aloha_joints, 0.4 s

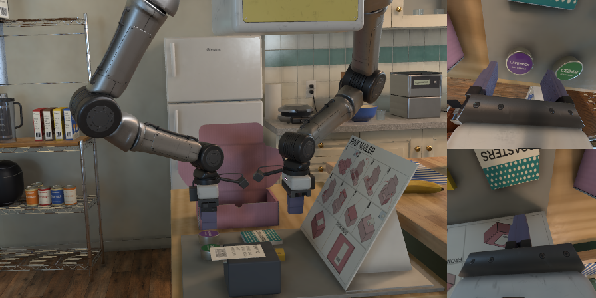R joints 38 21 -126 105 16 -71 36, 146 -83 91, 11 -1 -99, 99 -12 11, 0. L joints 10 35 -78 101 18 -69 -28, 195 147 72, 0 0 -100, -98 20 0, 80. Torso joints 687. Base. Camera -1168 486 506, 95 -27 -17, -28 -96 -3
[0.167, 0.617, -1.356, 1.769, 0.310, -1.209, -0.497, 0.86, 0.671, 0.365, -2.196, 1.837, 0.283, -1.246, 0.623, 0.00, 0.687, 0.000, 0.000, 0.000]

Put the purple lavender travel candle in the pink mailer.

[0.167, 0.608, -1.356, 1.738, 0.312, -1.188, -0.502, 0.86, 0.672, 0.367, -2.195, 1.838, 0.285, -1.245, 0.626, 0.00, 0.687, 0.000, 0.000, 0.000]
